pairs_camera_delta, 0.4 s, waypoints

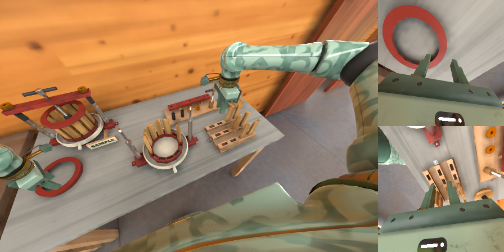R 138 -79 551, 0 62 78, -23 -76 60, 28. L -539 221 500, 0 63 77, 81 45 -37, 50. Base. Camera 1390, 0 -63 -78

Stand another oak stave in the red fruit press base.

R: position x=+115 y=+29 z=+10 rotation rx=-0.5 ry=-5.1 rz=-7.0 | L: position x=+0 y=+0 z=+0 rotation rx=+0.0 ry=+0.0 rz=+0.0 | base forward=+0 left=+0 turn_left=+0.0
